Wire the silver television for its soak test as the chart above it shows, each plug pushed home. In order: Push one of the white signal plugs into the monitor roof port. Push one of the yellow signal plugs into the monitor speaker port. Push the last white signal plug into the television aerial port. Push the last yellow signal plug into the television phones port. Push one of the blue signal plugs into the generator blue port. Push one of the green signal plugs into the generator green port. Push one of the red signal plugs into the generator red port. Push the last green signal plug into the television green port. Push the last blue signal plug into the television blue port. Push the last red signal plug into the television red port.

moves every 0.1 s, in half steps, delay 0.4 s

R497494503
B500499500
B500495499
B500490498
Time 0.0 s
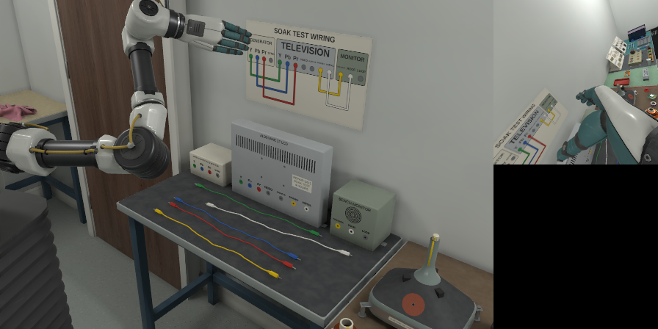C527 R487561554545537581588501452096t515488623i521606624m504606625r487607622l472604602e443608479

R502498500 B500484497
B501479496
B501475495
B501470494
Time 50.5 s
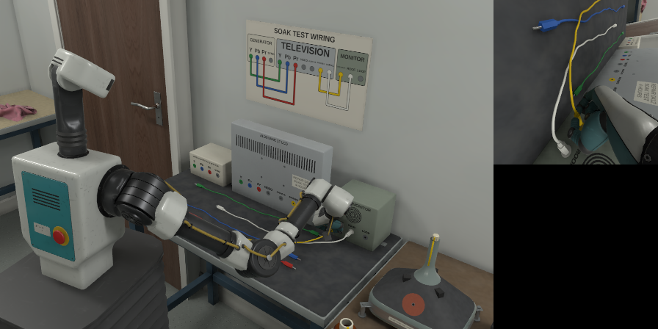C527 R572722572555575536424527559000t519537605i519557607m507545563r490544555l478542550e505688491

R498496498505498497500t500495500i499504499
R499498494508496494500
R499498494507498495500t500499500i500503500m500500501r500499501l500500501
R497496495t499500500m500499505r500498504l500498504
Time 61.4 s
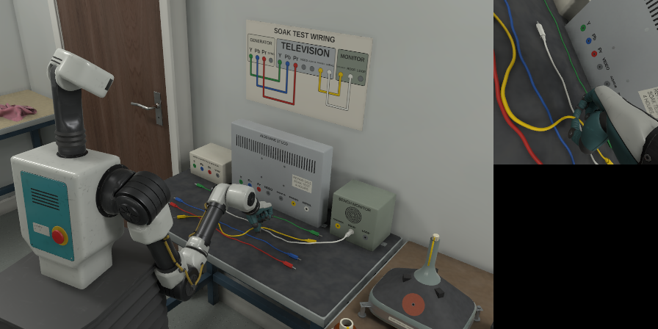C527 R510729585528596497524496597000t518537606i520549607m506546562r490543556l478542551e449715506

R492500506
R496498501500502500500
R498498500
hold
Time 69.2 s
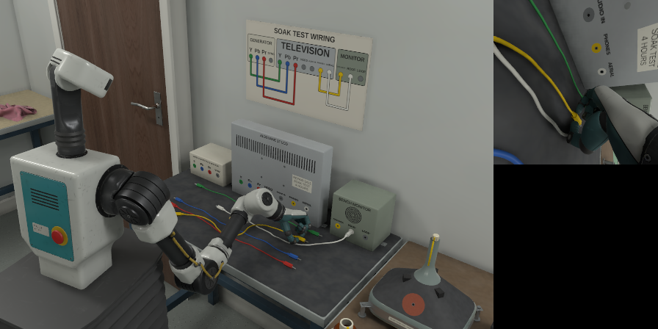C527 R545731571544585469562496578006t517532606i518563608m506543574r490540566l478539560e465712505

Ri500494500
Rt501504499i501495498r500500499l500500499
Rt502515493i503487492m500500497r500500497l501500498
Rt503523487i505479485l501500497
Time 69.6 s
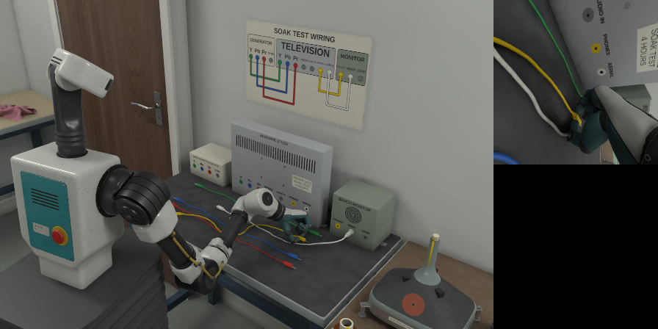C527 R545731571544585470562496578005t517533606i518561608m506543574r490540566l478539560e466712505

Rt504522486i505478485m500500497r500500497
Rm500500497r500500497l501500497
Rt503521488m500500497r500500497
Rt503521487m500500497r500500497l501500498
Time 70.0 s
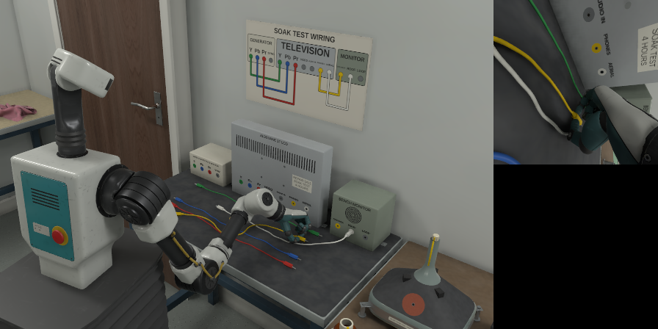C527 R545732571544585470562496578000t518536604i519559606m506544572r490540564l479539558e465712505

R497506497496500499500i505477485m500500497r500500497l500500498
R497506497492500492500
R497508497485502482500t503521486i505477484m500500497r500501497l500500498
R497510497479502477500
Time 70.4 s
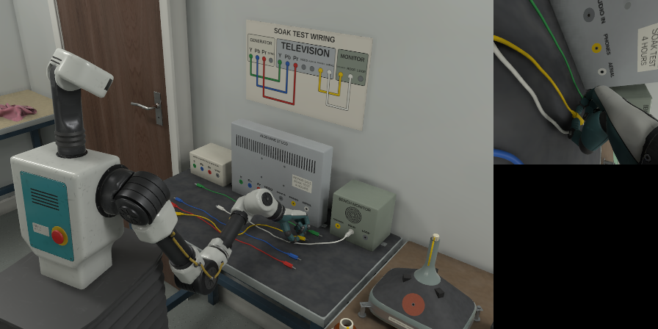C527 R545732571544585470562496578000t517537605i518559607m506544569r490540561l479539555e465712505

R497512497476502472500i505476484m500500497l500501498
R499512496476502472500
R497510495477500474500t504522485m500501498r499501499
R497500495483500484500
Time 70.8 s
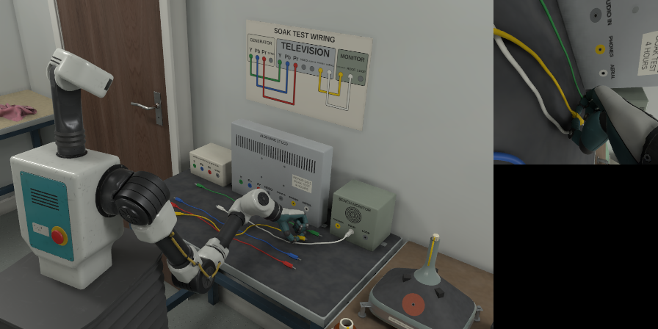C527 R545731571550579464563495578000t517537605i519559607m506544566r491540558l479539553e463712506

R497488493m500501499r499501499l500501499
R499472496
R498458498
R498452500t503519489i504480487r500501499l500501499
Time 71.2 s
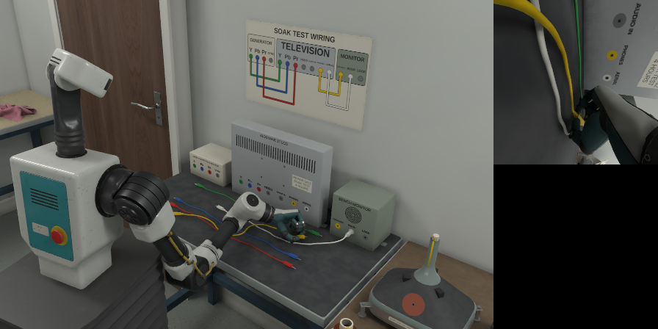C527 R545731571563562453562496578000t517538605i519558607m506544563r490541557l479540552e459712509

R496458499t503515492i503484490m500501498r500501498
R496472499t502510495i502487493
Ri502488493m500500499r500501499
Rm500500501r500501500
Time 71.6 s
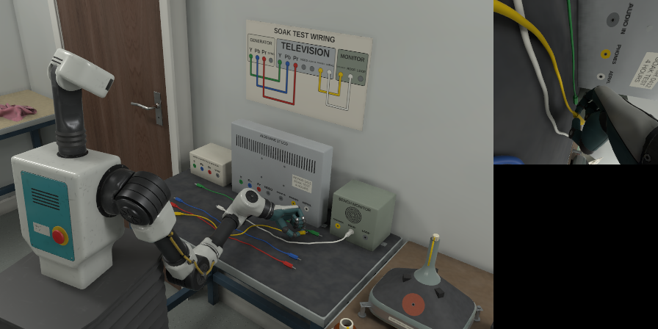C527 R545724570564560452563497578000t517538605i519557607m506545562r490542556l478541551e459712510

hold
R498496500
hold
hold
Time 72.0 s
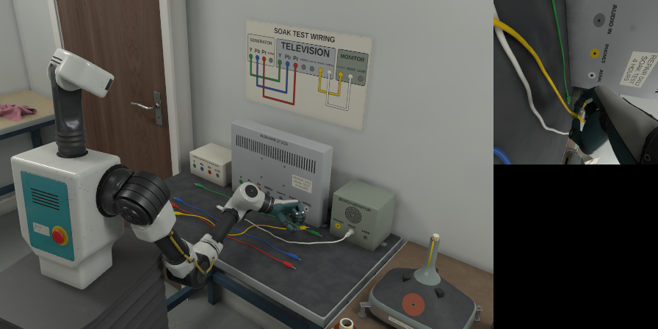C527 R545721570564560451563497578000t516537605i523556608m506545561r490543555l478542550e459711511

R501494496498494502500
R504488493498486502500t505510494r500500501l500500501
R508482490495476503500
R513478487493468505500
R516474485490464506500
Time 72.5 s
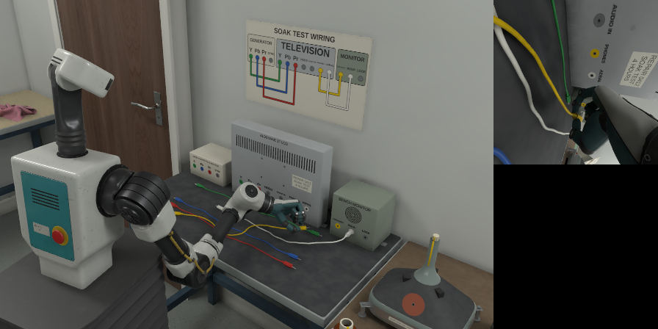C527 R545721570564560452562497578000t516537605i524556608m506546562r490543555l478542550e459712510

R514474483490462506500t503512493i497487492l501500500
R514474485492462506500t503512494i497488493
R516474485492462506500t504512493i498487492
R516478485490462508500t504511494i500489493
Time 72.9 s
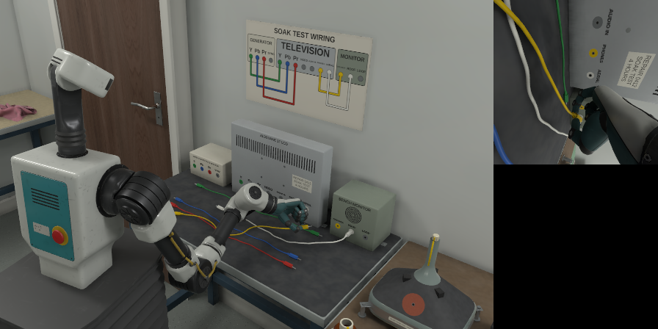C527 R548718569570560462547502588000t517537605i524556608m506546562r490543556l478542551e463713504

R516482485490462508500t503513493i502488493
R519490488492462506500t502515492i503486492
R523498489492460506500t501513494i503488494
R523506489492462508500t501515492i503486492
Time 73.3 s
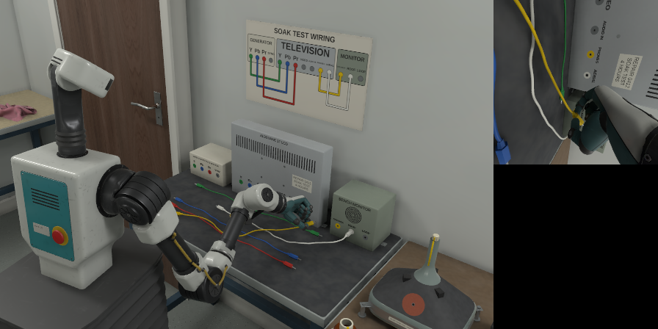C527 R552713566576561478521510597000t519537605i519557608m506546562r490543556l478542551e474712493

R525508489492462508500t501517490i504484490
R525508491492462506500t501520487i504481487
R525508491492462506500t502522485i505479485
R527512498492466506500t502523483i505478483
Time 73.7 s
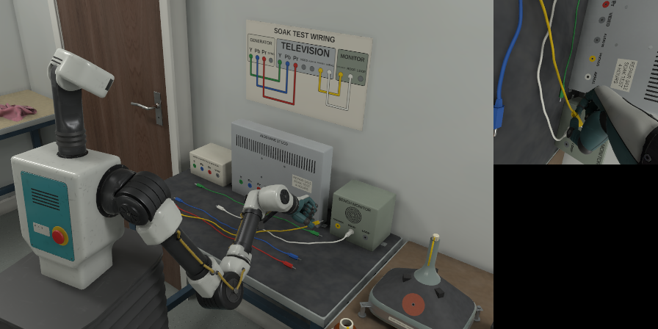C527 R557713564577564495492517598000t520537606i518557608m506546562r490543556l478542551e487706480

R530516505492470506500t502523484
R529520515495474505500t502521486i505479485
R529520519495478505500t501519488i504481487r500500499
R523518517497484503500t501515491i503484490m500500499r500501498l500500499
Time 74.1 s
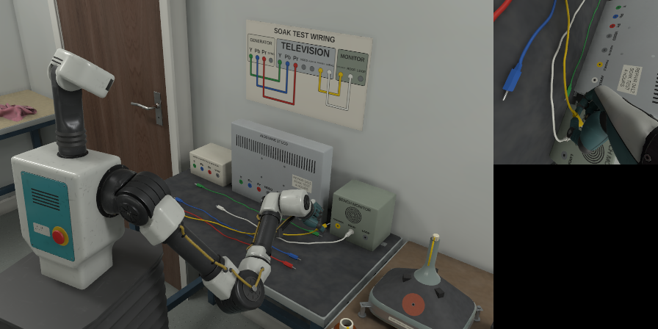C527 R561715563573567509469521593000t520537605i519557608m506546562r490543556l478542551e496698473

R514510511498490502500t500511494i502488493
R505504505500494500500t500510495i502489494r500500499
Ri500488493m500500501
Rr500500501l500500501
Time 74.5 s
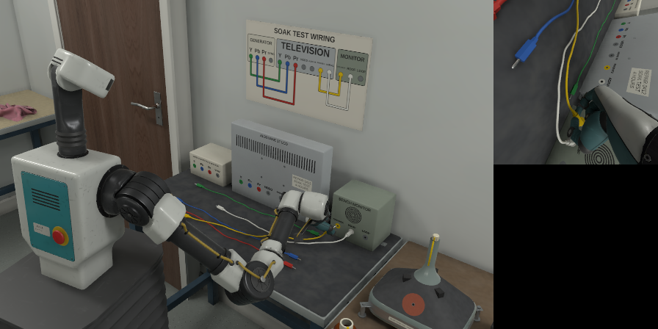C527 R569720567567571521449524583000t519538605i519557608m506546562r490543556l478542551e501694479

Rt503511494
hold
hold
hold
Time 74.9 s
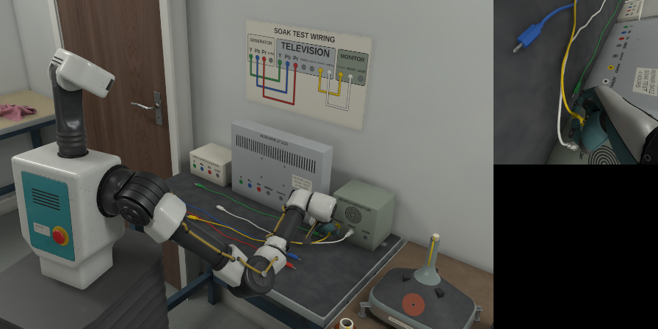C527 R570722568566571523446524581000t517537606i519557608m506546562r490543555l478542550e501693480

R498496500493490505500
R498498500488480508500
R498496502488478510500t501513493
R498498500490482508500t501511494l501500500
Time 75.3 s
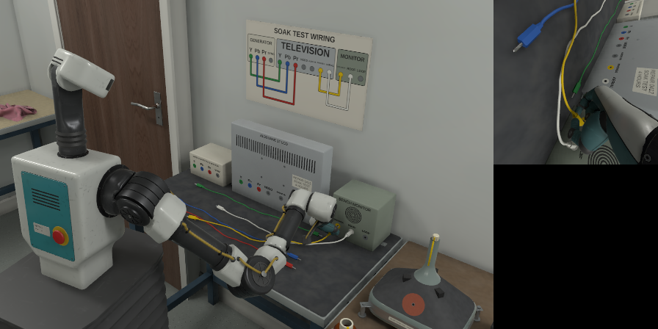C527 R570722568566571523446524581000t518537605i519557608m506546562r490544556l478542551e501693480

R498496500490484508500
R498498500490482508500
R498496500488480508500
R498498500488478510500
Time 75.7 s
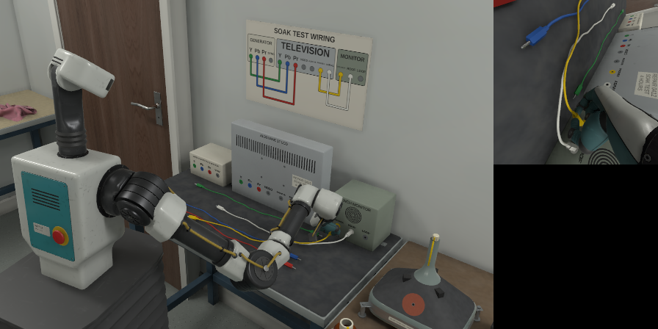C527 R570722568560576525437526573000t518537605i519557608m506546562r490544556l478542551e503691485

R498496500490486506500
hold
hold
R498494500500500500500
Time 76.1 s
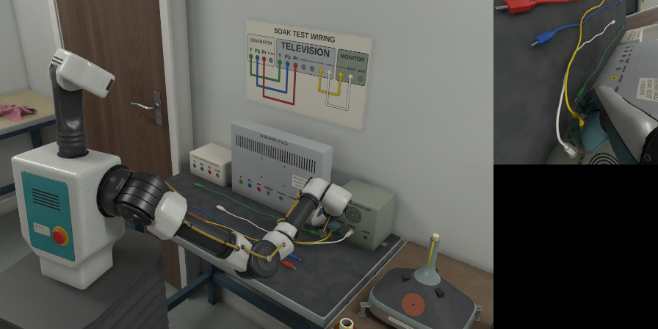C527 R570723568552581527426527562000t518537605i519557608m506546562r490544556l478542551e505688492

hold
hold
hold
R497496497
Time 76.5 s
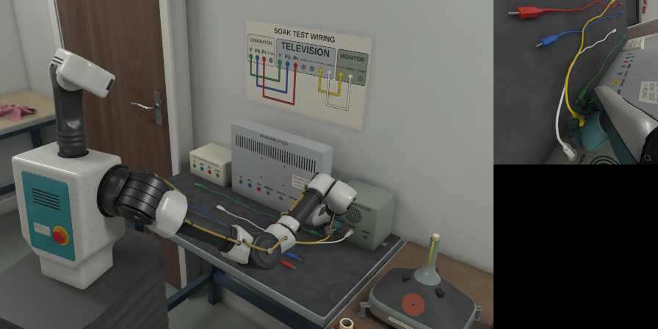C527 R570723569548583526422528556000t518537605i519557608m506546562r490544556l478542551e506686496

R496496499
R501496504
R506496510
R508498512
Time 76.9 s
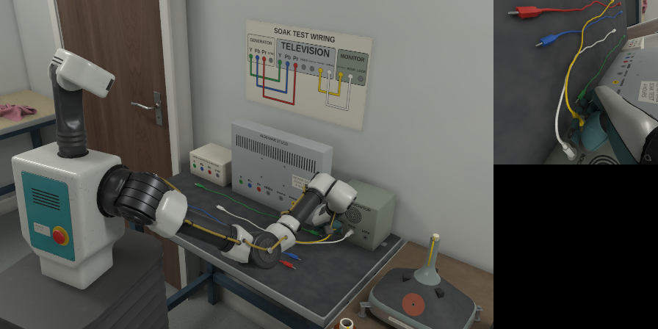C527 R570723569548584526422528556000t518537605i519557608m506546562r490544556l478542551e506685496

R506496512
R503496507
R501494504t501512493
Rt501515492i503485491
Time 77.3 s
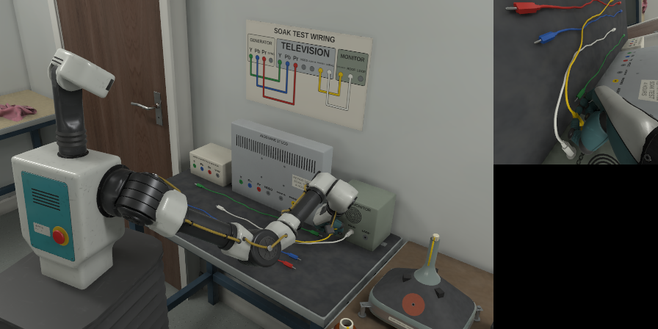C527 R571723570548584526422527556000t518537605i519557608m506546562r490544556l478542551e506684500

R502494502502500498500t501517490i504483489
R499490504510498494500t501519488i504481487
R497486503515494489500t502521486i505479485
R497486503515494487500t502523484i505478483
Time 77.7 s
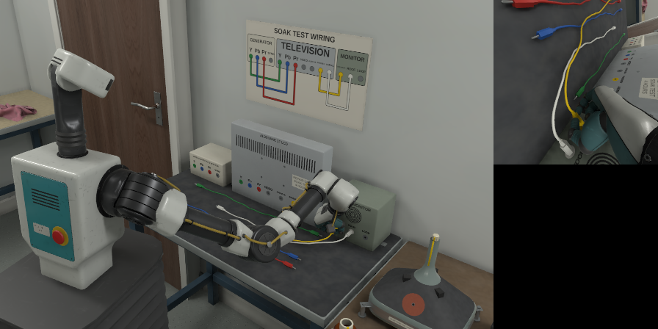C527 R572723571548584526422528556000t518537605i519557608m506546562r490544556l478542551e506683502

R497486505514496491500
R497486505510498494500
hold
hold
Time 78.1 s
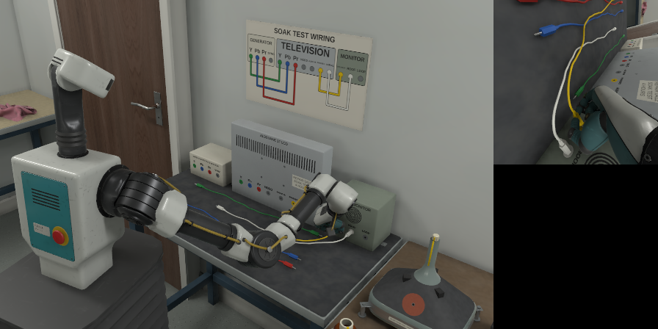C527 R572723571552579533422528555000t518537605i519557608m506546562r490544556l478542551e506686496

hold
hold
hold
hold
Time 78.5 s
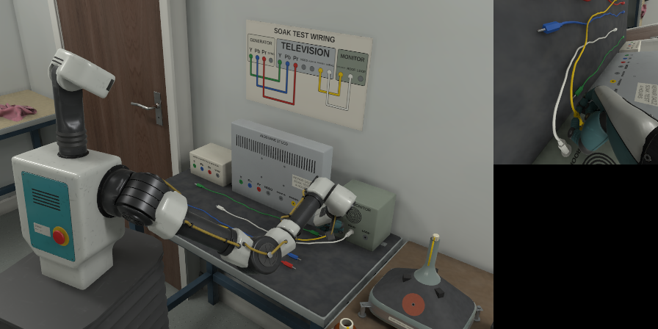C527 R572723572553577536422528556000t518538605i519557608m506546562r490544556l478542551e506687493

R502486511
R507486516501498496500
R508486518493498486500
R509486516483500476500
R506486518481500467500
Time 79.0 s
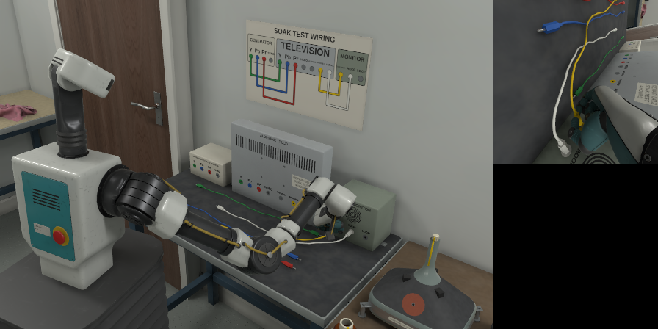C527 R572722572553577536422528556000t519538605i519557608m506546562r490544556l478542551e506686494

R504486517479498465500t502522486i505477483
R505488515480496463500
R505486515485496468500
R505486513501496488500
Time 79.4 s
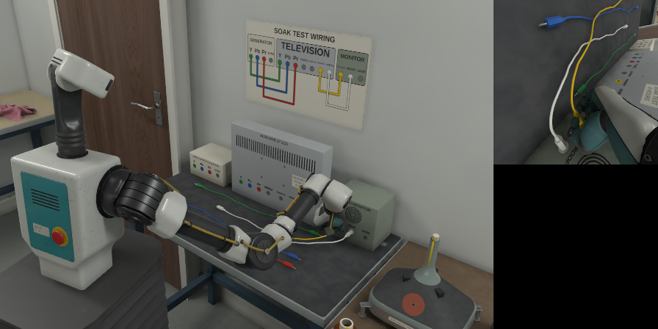C527 R573722573560574530425540552000t519538604i519557608m506546562r490544556l478542551e504687498

R504486511520496511500
R506484510532496522500
R506484510534498524500
R506484510531500525500
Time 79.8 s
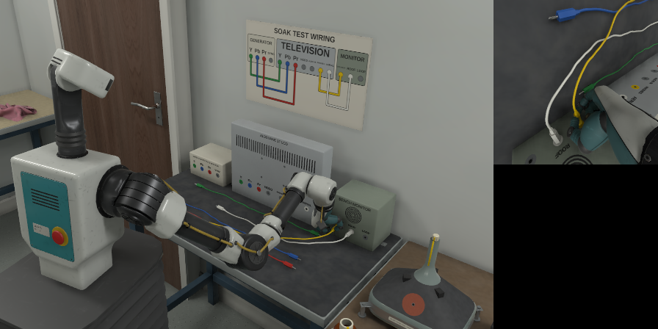C527 R574722573574563522435562544000t520538604i519557608m506546562r490544556l478542551e498692504

R506484510529500527500
R506484510519500517500
R504484509509500504500
R499488504
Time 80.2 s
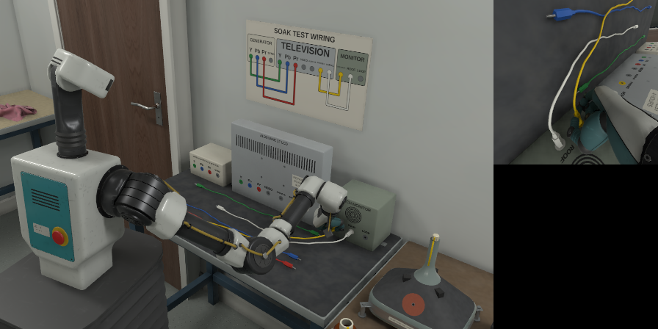C527 R574722574563569536425541552000t520538604i519557608m506546562r490544556l478542551e503689497

R494490499
R495492497
hold
hold
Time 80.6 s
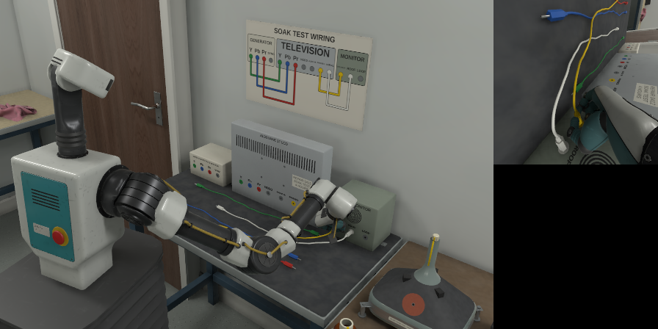C527 R574722574556571543422528555000t520538604i519557608m506546562r490544556l478542551e506687493

Rt501517490i504482488
Rt500506497i501493497
R496492499t500499500i500501500
Rt500497501i500503500
Rt500495500i500504499
Rt499492501i499507499m500499505r500498504l500498503
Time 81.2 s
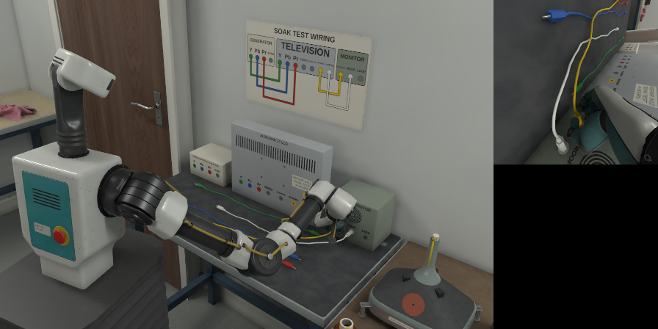C527 R573722574556571543422528556000t519538605i519557608m506546562r490544556l478542551e506687491

Rt498494501i499506499m500499506r500497506l500499503
Rt498497501i499503500m500498508r500496505l501498506
Rt499500500m500499507r500499505l500499503
R492490498i500499500r500500504
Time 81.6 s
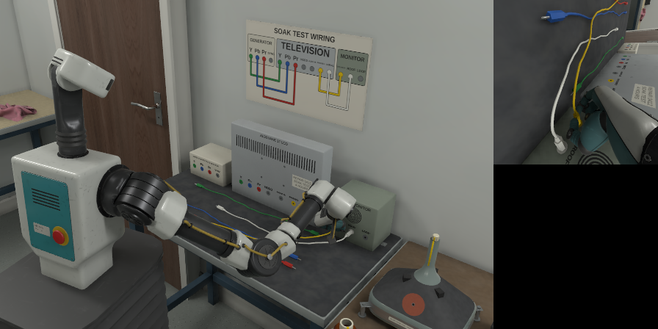C527 R573722574556570544422528556004t519534606i518560608m506546562r490544556l478542551e506687491

R489482495m500500503l500500502
R484472490501504504500m500500502r500500502
R478466487502508509500r500500502
R476466480503516515500l500500502
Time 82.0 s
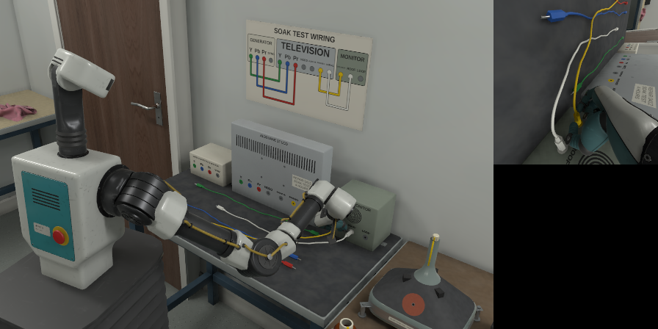C527 R573722574556570544422528556010t518529606i517565608m506543572r490540562l478540556e506687491

R473470474501522521500
R471476475503526525500
R471480483505528526500l501499501
R473486492504530528500
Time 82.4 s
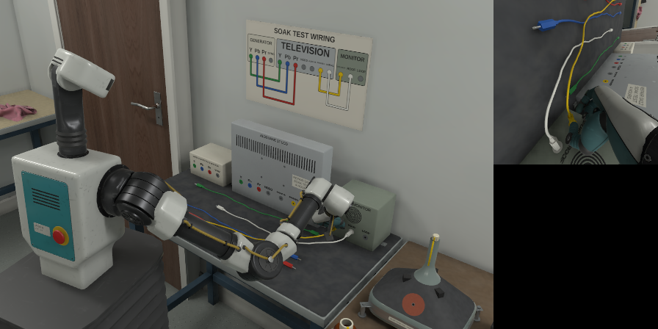C527 R570717572555572542423524559010t518529606i517565608m506543574r490540566l478540558e507687484

R476490499502530527500
R475494501503530525500
R475494501503528525500
R475494501503528525500
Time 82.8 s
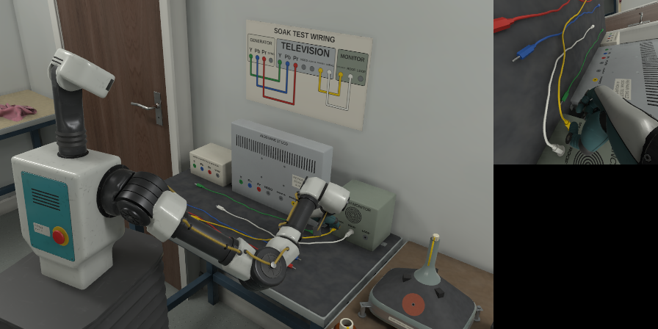C527 R565713567550580534431512572010t518529606i517565608m506543574r490540566l478540559e508685477

R477492501503530525500
R477494501503530525500
R475494501503530525500
R475494501503530525500
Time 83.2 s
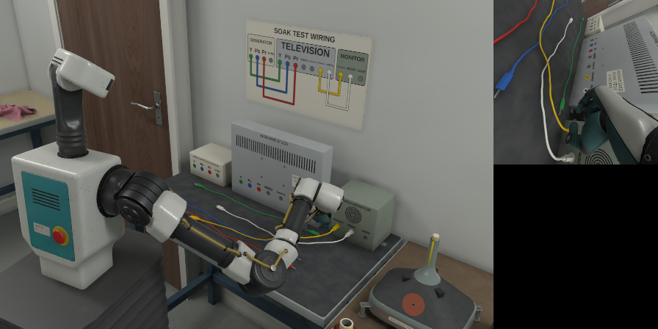C527 R560713567540588526447499585010t518529606i517565608m506543574r490540566l479539560e508685474

R475494501503530525500
R475494503505530526500
R475496501503530525500
R475494501503530525500
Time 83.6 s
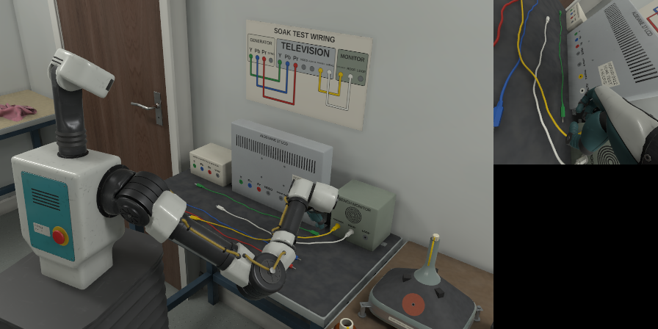C527 R555712567528594520468489594010t518529606i517565608m506543574r490540566l479539560e507686472

R475494503503530525500
R475494503502530527500
R475494501503528525500
R475494501503528525500
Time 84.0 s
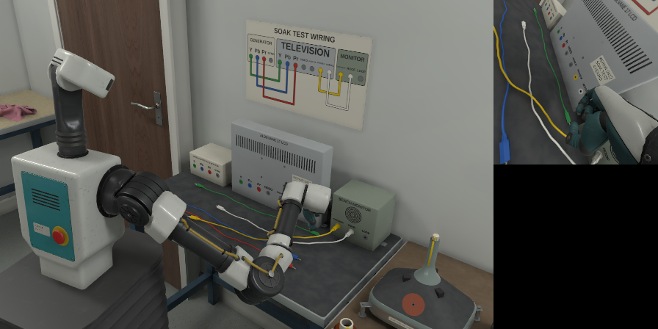C527 R549712567513598517495483598010t518529606i517565608m506543574r490540566l479539560e506687469

R475496501503530525500
R475496501503530525500
R475496501503530525500
R475494501503530525500
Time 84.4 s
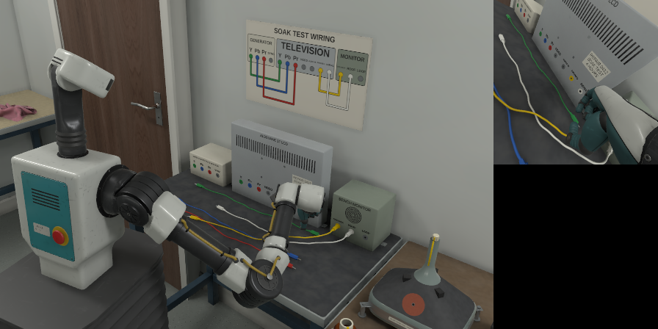C527 R544712568498598518519483597010t518529606i517565608m506543574r490540566l479539560e505688467

R473494502505530526500
R475494503505528526500
R477494501503526523500
R482496500502522519500
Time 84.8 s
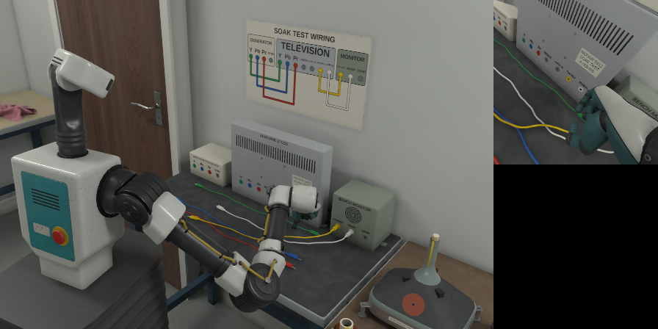C527 R539712568486597521539486591010t518529606i517565608m506543574r490540566l479539560e504689465

R484496500501516513500
R490496500501508506500
R496496499500502502500
hold
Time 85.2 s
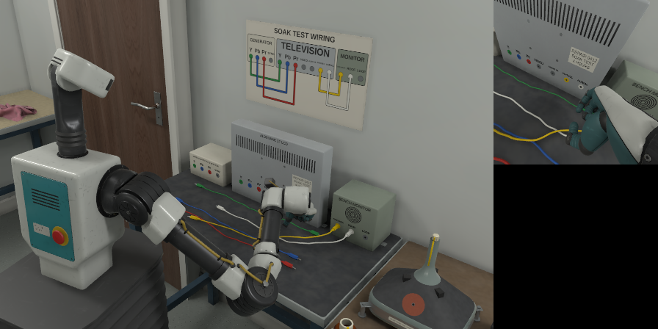C527 R534711569474592528559492580010t518529606i517565608m506543574r490540566l479539560e502691464

hold
hold
B501506500
B502517500
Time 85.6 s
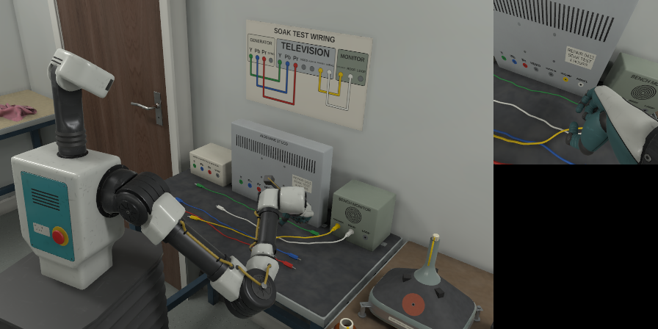C527 R532711569470590531565496576010t518529606i517565608m506543574r490540566l479539560e501691463

B504530500
B506542500
B507552501
B507559501
